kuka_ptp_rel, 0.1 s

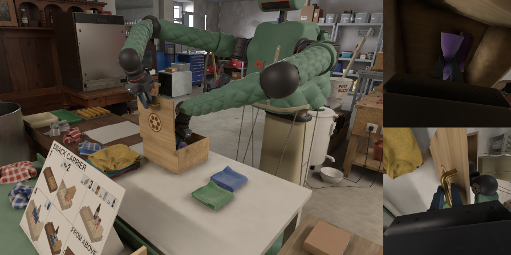R joints 106 32 -115 90 -61 90 -46, 785 -147 323, -38 -6 -92, -92 -12 38, 18. L joints 87 16 -115 107 76 -52 104, 628 -151 80, 3 -26 -97, 14 -95 26, 16. Torso joints 782. Camera 1325 798 616, -60 -72 -35, -77 63 2

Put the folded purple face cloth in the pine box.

L: PTP_REL {A1 0.06, A2 -0.04, A3 -0.06, A4 0.06, A5 -0.16, A6 -0.13, A7 0.19}
L: GRIP(8.3)
